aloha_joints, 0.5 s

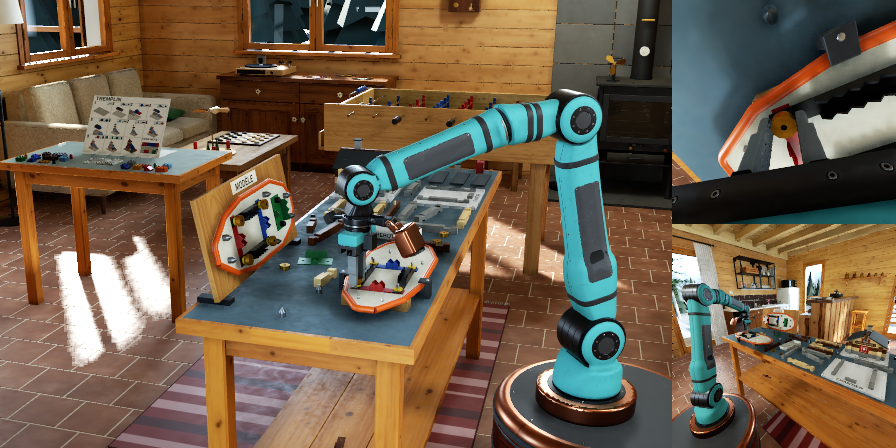R joints -9 6 103 0 70 -137, 702 97 62, 0 0 -100, -56 -83 0, 27. Base. Camera 965 1904 735, -11 -95 -28, -99 12 0
[-0.150, 0.113, 1.792, 0.000, 1.230, -2.399, 0.24, 0.000, 0.000, 0.000]

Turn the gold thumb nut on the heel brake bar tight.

[-0.151, 0.114, 1.791, -0.003, 1.233, -1.233, 0.00, 0.000, 0.000, 0.000]
